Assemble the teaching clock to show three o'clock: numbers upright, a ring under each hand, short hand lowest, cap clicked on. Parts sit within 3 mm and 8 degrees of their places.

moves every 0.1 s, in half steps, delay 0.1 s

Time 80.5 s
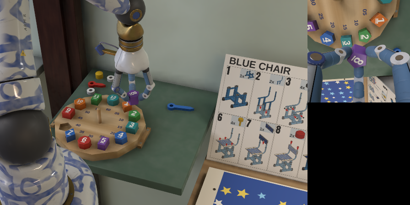C538 R481704521500600501579499561028t500479646i519511647m480511646e427594486

R385500492499450502500
R385504492500450502500
R387510491500450502500e467482457
R392524490500452500500
R405542493498458500500
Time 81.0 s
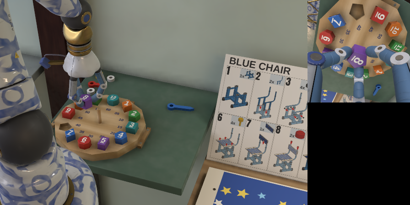C538 R450706519500600501542499591028t500479646i519511647m481511646e417586471

R433556496499472502500
R460562497500484502500
R485548498500492502500
R498528499
R500512500
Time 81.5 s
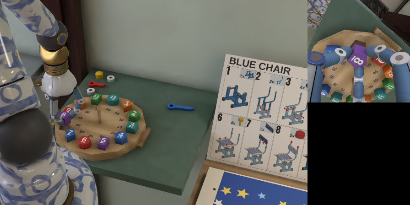C538 R437720518499600500523500597028t500479646i519511647m481511646e412591476

hold
hold
hold
R500502500500502500500
R498506500
R499510502500502500500
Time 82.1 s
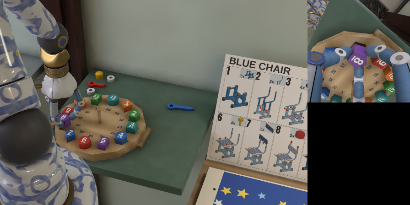C538 R437721518499600500524500597028t500479646i519511647m481511646e413591477

R500514502
R502514500
R500512500t500503499i496497498m504497498
R500508500t500501500i499499500m501499500
R500506500t500499500i501500500m499500500
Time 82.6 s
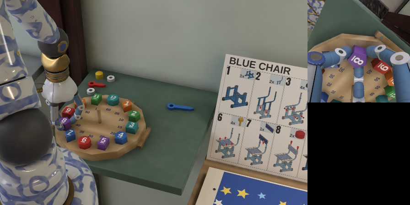C538 R437724518499600500524500597028t500478646i519511647m480511646e413593480

R500504498t500499500i501501500m499501500
R500504498t500498500i502501500m498501500
R500502500t500498500i502501500m498501500
Rt500497500i503502500m497502500
Rt500497500i503502500
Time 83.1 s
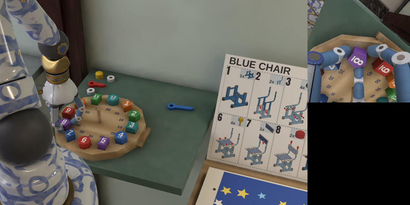C538 R437725518499600500524500597033t500476647i521512647m478513646e413594481

hold
R500496500t500498500
R500484500
R500472502t500503500i497498500m502499501
R505462511502500500500t500509500i492495500m507496501
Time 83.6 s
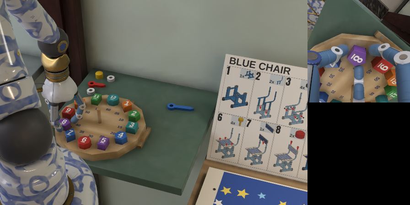C538 R437723518499600500524500597039t500473647i524514647m476514646e413593480

R513460526504500499500t500512500i489494500m510494500
R523474550509502496500t500503499i496497498m504498498e497502503
R533490576515502494500t500511496i486492493m514492493e500516525
R540500593517502494500t500503500i497498500m504498500e508526539
R546500602519502495500t500508498i491495497m508495497e515528544
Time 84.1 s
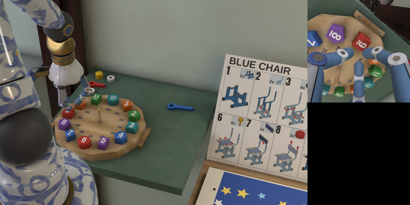C538 R443717531502600508525491596012t500485645i511506644m488507644e413592479

R547500606521502495500t500512494i485491491m514491492
R546500604523502494500t500498501i502501501m498501501
R546500604523502494500t500502500i497498499m504498499
R547500606521502495500t500494503i507505504m494504504
R545500606521502495500t500497502
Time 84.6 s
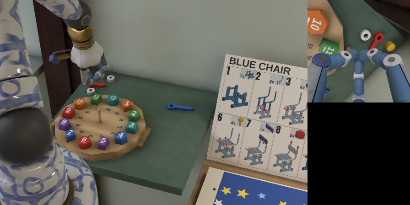C538 R455717560507596526526473593002t500489645i507503644m492504643e418601491

R543502599521502495500m495503503e522542540
R537512584519502495500e521542536
R528524563516502496500
R515528535
R505524513
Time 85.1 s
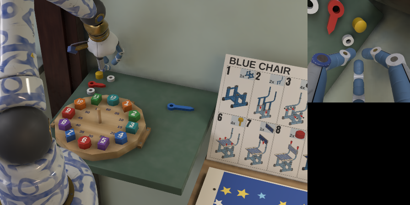C538 R465720582512591539526459587013t500486647i512507646m487507646e424612501

R500514502
R502502500502500500500
hold
hold
R500508500
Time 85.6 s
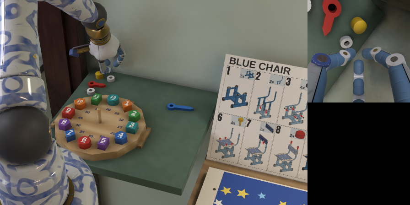C538 R466723583512591540526458587013t500486647i512507646m487507646e426614503

R502518501
R502522501
R502524501
R502518500
R500512500
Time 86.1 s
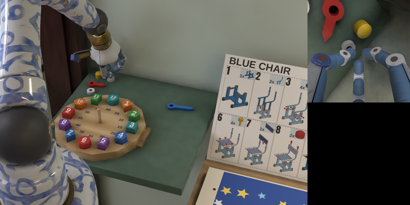C538 R466728583512591540526458587013t500486647i512507646m487507646e428617505

hold
R500502500
R503502495
R506500490496498501500
R510500483492498502500t500499500
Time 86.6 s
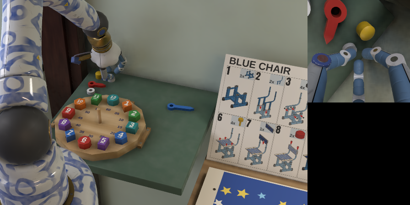C538 R466729583512591540526458587012t500487646i512507646m487507646e429617505

R515500478490500502500
R518500473488500503500
R518500473486500503500
R516500473486500503500
R514502474488500503500
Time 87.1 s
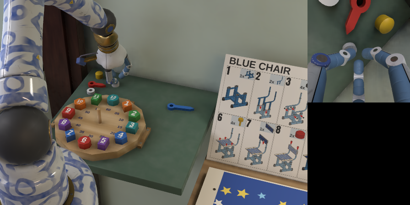C538 R470729576509595531526468591013t500486646i512507646m487507646e430617505

R514502480492500502500
R509498487494500501500
R505492495
R500484498
R500476500
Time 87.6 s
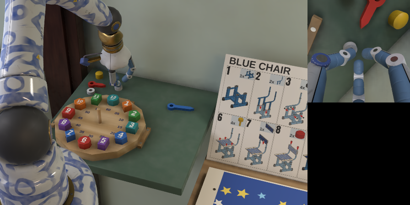C538 R473728572508596525527474593013t500486646i512507646m487507646e431617505

R500470500
R500476500
R500484500
R500492500
hold
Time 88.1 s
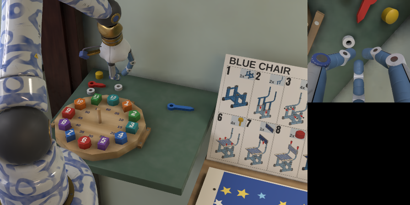C538 R473723572508596525527474593013t500486646i512507646m487507646e430613503

hold
R500484500
R500468498498500500500
R496450491492500502500e483486490
R490442484484500504500
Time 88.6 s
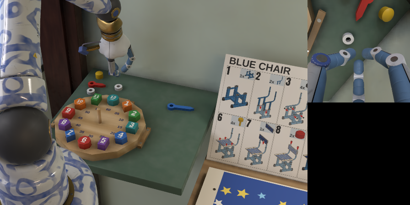C538 R473718571507597524527475593013t500486646i512507646m487507646e429612502

R484458475475500508500
R484480469471500509500
R487494472475500506500
R488498478479500505500
hold
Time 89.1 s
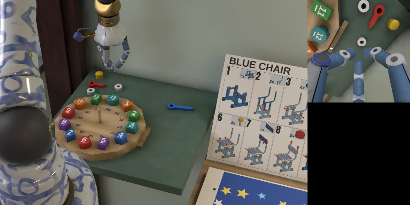C538 R468710564501600503528496596013t500486646i512507646m487507646e426611501

R500500498
R500500498
hold
hold
Rt500490504i509505504m492505504
Rt500469507i527516507m473516507
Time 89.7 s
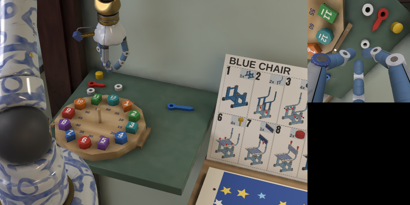C538 R468710563500600500528500596013t500486646i513508646m487507647e426612502

Rt500452505i546526504m454527504
Rt500446498i550528497m450529497
Rt500462494i537521493m463521493
Rt500476494
hold
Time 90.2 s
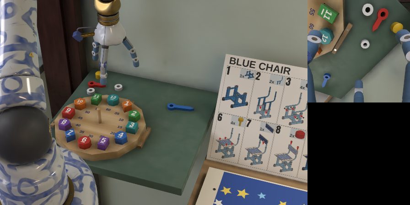C538 R468710563500600500528500596137t500424649i567538649m434538649e426612502

Rt500495498
Rt500501500i499500500m500500499
R498500500t500508500i494497500m505497500
R492500500t500513500i489494500m510494500
R482500500498502500500i490494500m510494500
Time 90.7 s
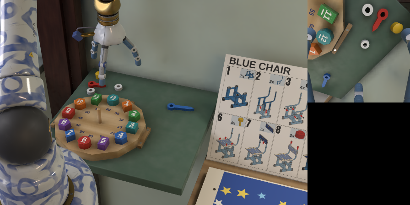C538 R468710563500600500528500596140t500422647i567539647m432539647e426612502

R473498500498504500500t500509500i491494500m510495500
R463500501496504499500t500506500i490494500m510495500
R453500501496504499500t500505500i490494500m510495500
R449500502498506499500t500505500i490495500m510494500
R453498501498506499500t500506500i490494500m510494500
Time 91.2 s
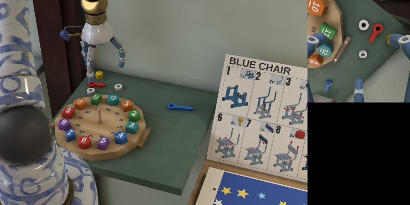C538 R458710564501600498531502595107t500435647i552530647m448530647e422612501

R465498500t500508500i490494500m510494500
R476500502498502500500t500508499i490494499m510494499
R485502499t500509500i490494495m510494496
R494504500t500509500i490494491m510494492
R500508500t500509500i489494487m511494487
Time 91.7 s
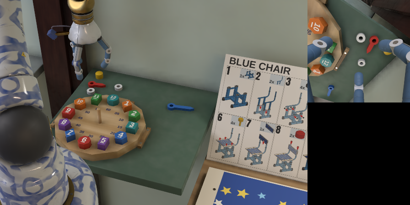C538 R451710564501600496534503594076t500447647i537521644m463522645e417613500

R502514500t500509498i490494490m510494489e496512507
R500522500t500511493i490495494m509494493
R500528500t500512489i492495498m508495498
R500536500t500512488i496498500m504498500
R500544500t500511492i497498500m504498500
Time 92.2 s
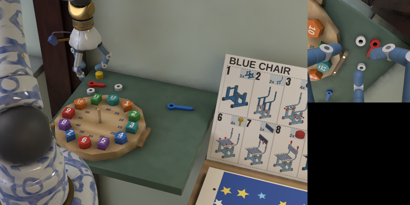C538 R451716564501600496534503594043t500464639i522513633m477513633e416615502

R500544500t500508496
R500540500t500507499
R500534500t500504501
R500528500t500498501i494496497m506496497
R500518500t500502500i499500500m500500499
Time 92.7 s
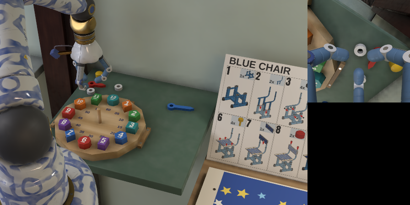C538 R451727564501600496534503594032t500475633i520512633m480512633e417621505

R500512500t500502499i501500500m499500500
R500506500
hold
hold
R502508500
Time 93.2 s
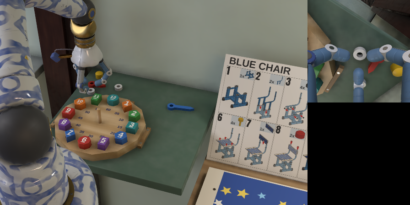C538 R451729564501600496534503594030t500476633i520511632m480511632e417622506

R502516501498500500500
R502520501
R502520501
R500516500
R500512500t500503500i498499500m502499500
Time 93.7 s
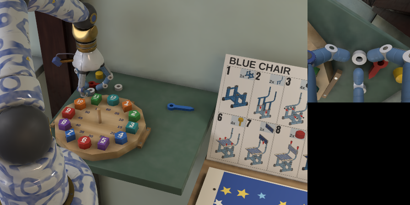C538 R451734564501600495534504594030t500476633i520511632m480511632e418625508

R500508500t500505500i496498500m504498500
R500504500t500505500i496498500
Rt500504500i496498500m504498500
Rt500504500i496498500m504498500
Rt500504500i496498500m504498500
Rt500500499i498499499m502499499
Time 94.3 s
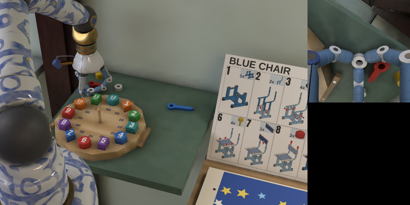C538 R451735564501600495534504594020t500482633i516509633m484509633e418626508

Rt500501497i495498496m504498496
hold
R500498500t500502498i496498497m504498497
R500488500
R501474496m503499499
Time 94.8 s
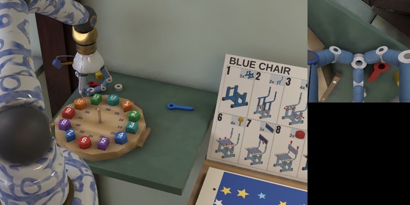C538 R451735564501600495534504594019t500482631i515508632m485508631e418626508

R504454483e491466482
R510436465e490446469
R514426441500498500500e493426454
R520428421500496500500e499418445
R521444408498496500500e502424442
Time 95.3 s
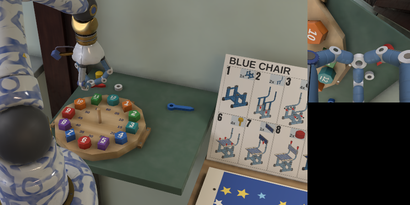C538 R453722557501600496533503594019t500482632i515508632m484508632e416614501

R523464404498496500500e507436445
R524482405498496500500e511448452
R524494407498496500500e514456457
R521500419e514466466
R516502432498498500500e512474472
